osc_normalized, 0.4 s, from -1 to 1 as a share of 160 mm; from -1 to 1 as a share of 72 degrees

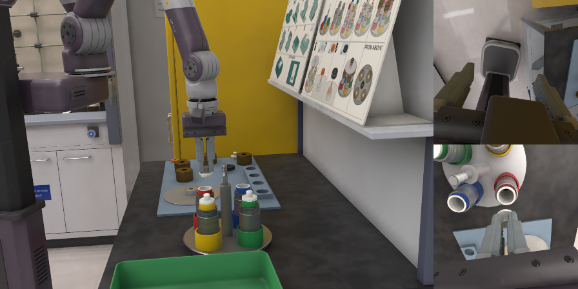R -76 -551 156, 1 1 -100, -37 93 0, 11. L 412 4 232, 0 0 -100, 0 -100 0, 94. Base. Camera -1024 -873 442, 93 29 -23, 29 -96 -4

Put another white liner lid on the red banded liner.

[-0.135, -0.021, 0.008, 0.000, 0.000, 0.000, 0.99, -0.002, 0.000, 0.001, 0.000, 0.000, 0.000, -1.00, 0.000, 0.000, 0.000]
